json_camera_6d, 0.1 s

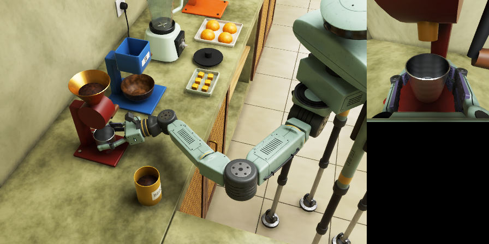R -288 60 1373, -96 24 11, -10 -71 70, 70. Camera 1076, -2 -70 -72
{"arm": {"position": [-0.288, 0.060, 1.373], "rotation": [-0.247, -0.662, -0.708, -0.100, -0.709, 0.698], "gripper": 0.070}}

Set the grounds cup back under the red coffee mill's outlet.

{"arm": {"position": [-0.295, 0.063, 1.375], "rotation": [-0.244, -0.660, -0.710, -0.098, -0.712, 0.695], "gripper": 0.065}}
